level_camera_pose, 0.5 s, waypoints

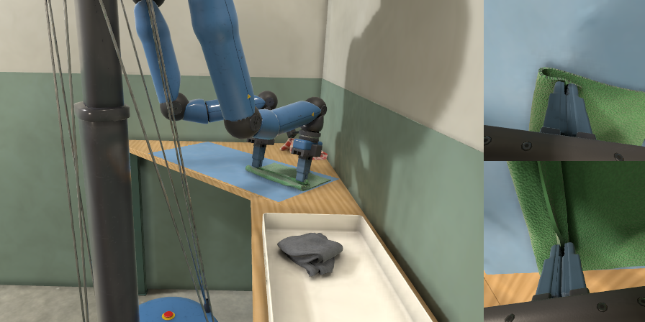R 201 411 1230, -13 98 -13, 71 18 68, 5. L 63 412 1380, -13 98 -13, 71 18 68, 3. Base. Camera 1241, 1 28 96, 100 -2 0
R550603558487598487571518568005 L516603595487598487571518568003 B500500500

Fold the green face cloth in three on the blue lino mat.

R550603558486598487571519567039 L516604595486598487571519568040
